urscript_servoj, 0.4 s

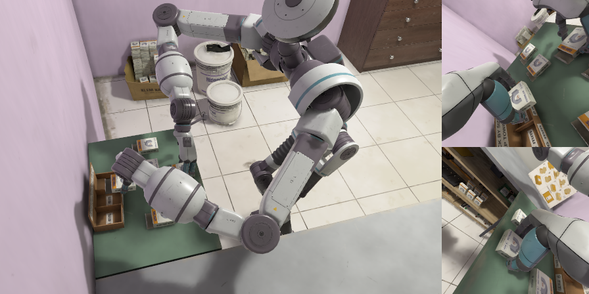R joints 115 42 -110 127 55 -38 7, 538 28 826, 24 -1 -97, 4 100 0, 62, tips 21 16 153, 30 99 155, 6 99 155. L joints 85 38 -51 96 84 -71 -57, 778 90 919, 31 -3 -95, 10 100 0, 62, tips 22 -16 153, 30 -99 154, 6 -99 154. Torso joints 419. Base. Camera 727 979 2036, -23 -63 -74, -95 31 3
servoj([2.0038, 0.7289, -1.9267, 2.2158, 0.9568, -0.6570, 0.1213]) # right
rq_move(122) # right
set_thumb([0.021, 0.016, 0.153]) # right
set_index([0.030, 0.099, 0.155]) # right
set_middle([0.006, 0.099, 0.155]) # right
servoj([1.4850, 0.6697, -0.8950, 1.6719, 1.4697, -1.2414, -1.0003]) # left
rq_move(122) # left
set_thumb([0.022, -0.016, 0.153]) # left
set_index([0.030, -0.099, 0.154]) # left
set_middle([0.006, -0.099, 0.154]) # left
set_torso([0.419])
set_base([0.000, 0.000, 0.0000])

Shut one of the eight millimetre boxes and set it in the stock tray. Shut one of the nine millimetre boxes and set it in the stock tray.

servoj([2.0031, 0.7282, -1.9263, 2.2166, 0.9550, -0.6583, 0.1231]) # right
rq_move(153) # right
set_thumb([0.022, 0.029, 0.152]) # right
set_index([0.030, 0.090, 0.154]) # right
set_middle([0.006, 0.094, 0.154]) # right
servoj([1.5602, 0.5990, -0.8837, 1.5286, 1.4793, -1.2745, -1.0908]) # left
rq_move(153) # left
set_thumb([0.023, -0.030, 0.152]) # left
set_index([0.030, -0.090, 0.154]) # left
set_middle([0.006, -0.094, 0.154]) # left
set_base([0.000, 0.000, 0.0002])
